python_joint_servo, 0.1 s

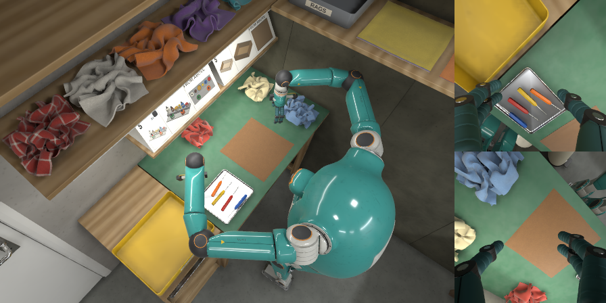R joints 76 74 -58 102 -87 92 90, 463 -304 178, 0 0 -100, -70 71 0, 88, tips 0 -53 146, 12 53 147, -12 53 147. L joints 76 56 -56 92 -97 95 4, 507 222 140, 1 0 -100, 70 -71 1, 90, tips 0 53 146, 12 -54 147, -12 -54 147. Torso joints 478. Base. Camera 65 607 1422, 31 -41 -86, -78 -62 1
right.servo_j([1.326, 1.298, -1.010, 1.781, -1.522, 1.614, 1.578])
right.gripper.move(0.088)
right.move_thumb(0.000, -0.053, 0.146)
right.move_index(0.012, 0.053, 0.147)
right.move_middle(-0.012, 0.053, 0.147)
left.servo_j([1.320, 0.983, -0.976, 1.605, -1.692, 1.665, 0.071])
left.gripper.move(0.090)
left.move_thumb(0.000, 0.053, 0.146)
left.move_index(0.012, -0.054, 0.147)
left.move_middle(-0.012, -0.054, 0.147)
torso.move(0.478)
base.move(0.000, 0.000, 0.000)

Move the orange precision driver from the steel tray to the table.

right.servo_j([1.297, 1.342, -1.000, 1.822, -1.515, 1.597, 1.449])
right.gripper.move(0.074)
right.move_thumb(0.000, -0.039, 0.146)
right.move_index(0.012, 0.041, 0.147)
right.move_middle(-0.012, 0.041, 0.147)
left.servo_j([1.320, 0.959, -0.979, 1.620, -1.703, 1.668, 0.238])
left.gripper.move(0.079)
left.move_thumb(0.000, 0.047, 0.146)
left.move_index(0.012, -0.049, 0.147)
left.move_middle(-0.012, -0.049, 0.147)
